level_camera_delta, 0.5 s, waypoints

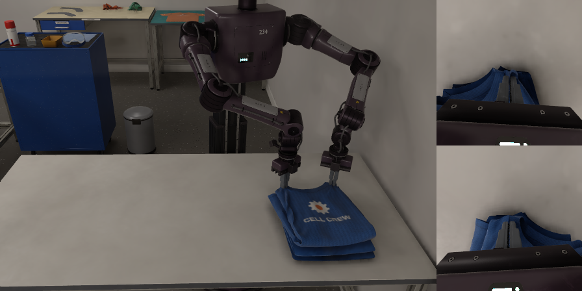R 265 879 1227, 0 100 0, 80 0 60, 2. L 461 879 1248, 0 100 0, 92 0 -38, 2. Base. Camera 1753, 1 50 87, 100 -1 0

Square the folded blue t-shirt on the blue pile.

R499501502499501500501 L500501502499500500499 B500500500
